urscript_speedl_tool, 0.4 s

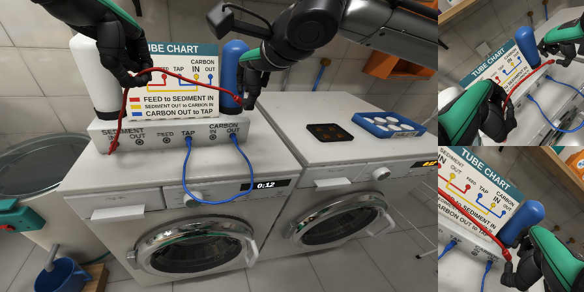R 63 155 369, -6 98 21, -15 -21 96, 17, tips 17 25 107, 17 69 107, 7 43 75, -10 40 66, -22 39 60. L -124 108 286, 18 98 -2, -14 0 -99, 0, tips 16 -40 106, 19 -50 108, 6 -45 63, -10 -43 56, -22 -42 51. Base. Camera 319, 4 62 78, 100 -6 0

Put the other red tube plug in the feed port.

speedl(in_tool([0.014, 0.003, 0.022, -0.01, 0.00, 0.00]), a=5) # right
rq_move(210) # right
set_thumb([0.000, 0.000, 0.000]) # right
set_index([0.000, 0.000, 0.000]) # right
set_middle([0.000, 0.000, 0.000]) # right
set_ring([0.000, 0.000, 0.000]) # right
set_little([0.000, 0.000, 0.000]) # right
speedl(in_tool([0.000, 0.000, 0.000, 0.00, 0.00, 0.00]), a=5) # left
rq_move(255) # left
set_thumb([0.000, 0.000, 0.000]) # left
set_index([0.000, 0.000, 0.000]) # left
set_middle([0.000, 0.000, 0.000]) # left
set_ring([0.000, 0.000, 0.000]) # left
set_little([0.000, 0.000, 0.000]) # left
set_base([0.000, 0.000, 0.000])
